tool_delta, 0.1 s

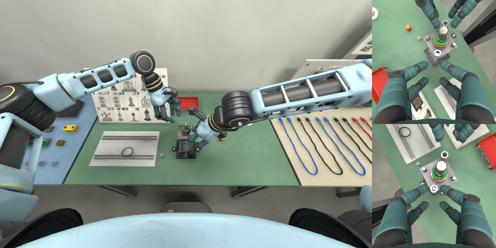R 39 427 246, -37 91 19, 47 1 88, 22, tips 19 -19 131, 19 19 131, -19 19 131, -19 -19 131. L -57 412 333, 36 91 -22, -52 0 -85, 22, tips 18 19 131, 19 -19 131, -19 -19 131, -19 19 131. Base. Head 0 54. Camera 622, 0 81 58, 100 0 0

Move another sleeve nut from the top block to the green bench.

R504492498482481549500t500500500i500500499m500500500r500500500 L476487470489490525499t500500500i500500500m500500500r500500500 B500500500
